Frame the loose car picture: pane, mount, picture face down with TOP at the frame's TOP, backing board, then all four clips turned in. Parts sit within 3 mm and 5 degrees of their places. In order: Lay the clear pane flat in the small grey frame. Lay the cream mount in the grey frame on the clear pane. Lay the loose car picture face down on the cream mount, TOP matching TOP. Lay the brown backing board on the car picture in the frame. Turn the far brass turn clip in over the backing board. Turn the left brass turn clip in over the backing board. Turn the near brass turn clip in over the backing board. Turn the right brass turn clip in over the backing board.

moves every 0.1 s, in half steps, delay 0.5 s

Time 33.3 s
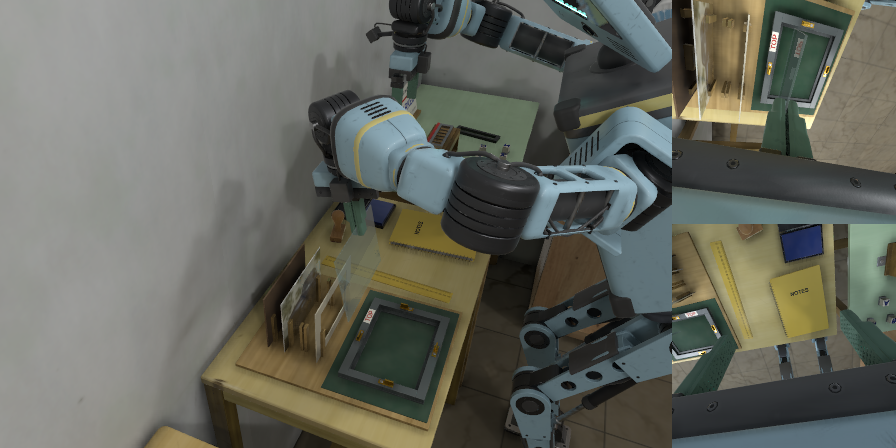C536 R536625526500600500538500593110e587595577 L514650441524596490589474463001e545594384

L518562495493500490500
L508548497
L500526500500500498500
hold
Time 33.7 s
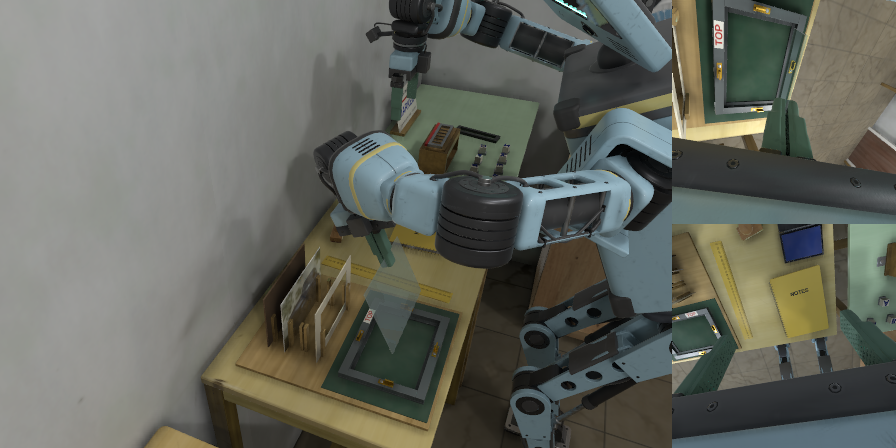C536 R536625526500600500538500593110e588595577 L527665437545587478580450467001e542600387

hold
hold
hold
L502512500
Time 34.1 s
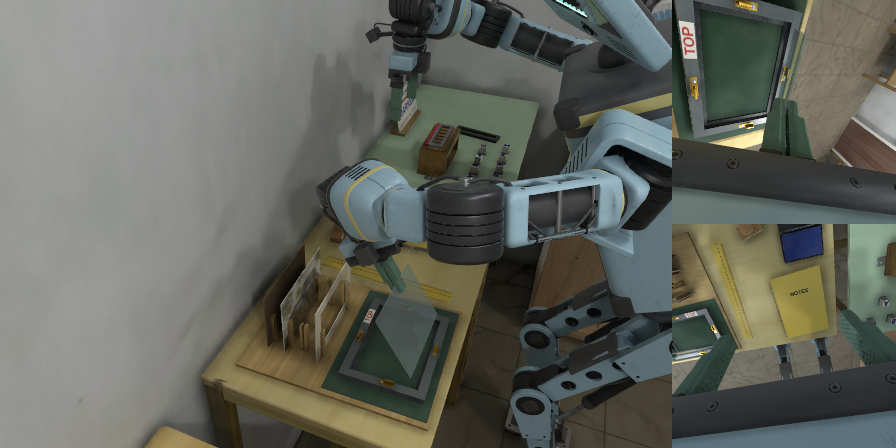C536 R536625526500600500538500593110e587595577 L530678436550583474577444469001e540603390

L504524500
L506524500
L504514500
L504506502
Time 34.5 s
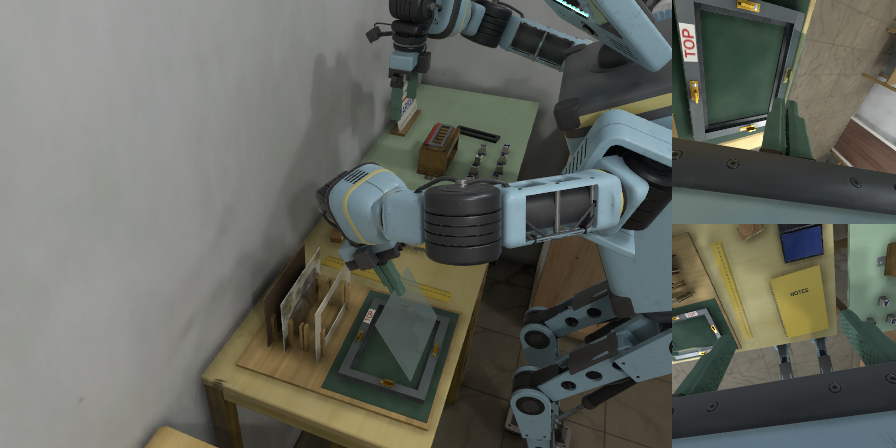C536 R536625526500600500538500593110e588595577 L530678436551582474576443469001e540603390

L504502504
L504502502502498500500
L502502496504496498500
L499506492506496498500
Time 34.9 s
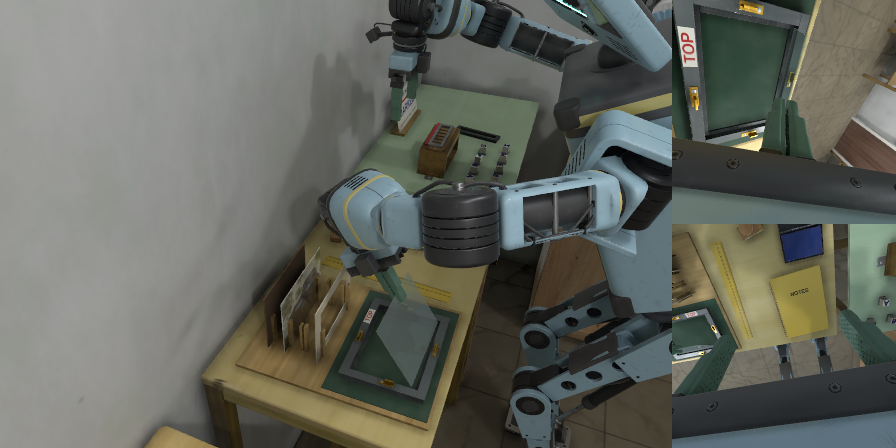C536 R536625526500600500538500593110e587595577 L531682436551582474576443469001e540605390

L499510490506496498500
L502508494
L504504496502498500500
hold
